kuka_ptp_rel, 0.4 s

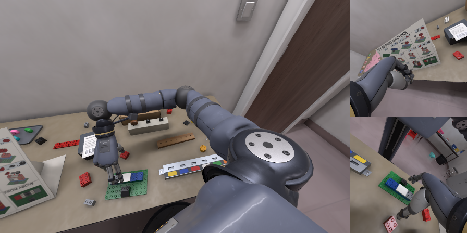R joints 75 25 -80 97 113 -87 -77, 391 -18 89, 0 0 -100, -86 51 0, 96, tips 15 -12 123, 24 106 124, 6 106 125, -10 41 66, -21 39 59. L joints 136 93 -107 133 84 -85 40, 397 360 266, 0 0 -100, -100 0 0, 0, tips 15 -41 124, 23 -50 125, 6 -49 125, -10 -41 60, -22 -40 55. Torso joints 577. Base. Head -42 46. Camera 110 -54 550, 52 -47 -72, -67 -74 0

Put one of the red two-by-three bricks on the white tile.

R: PTP_REL {A1 3.12, A2 4.71, A3 4.00, A4 5.32, A5 2.42, A6 2.08, A7 11.56}
R: GRIP(70.8)
R: SET_thumb({thumb_x 0.2, thumb_y 18.6, thumb_z 1.8})
R: SET_index({index_x -0.3, index_y -15.7, index_z 1.4})
R: SET_middle({middle_x -0.1, middle_y -14.6, middle_z 0.1})
L: PTP_REL {A1 0.00, A2 -0.05, A3 -0.01, A4 0.01, A5 0.00, A6 0.00, A7 0.05}
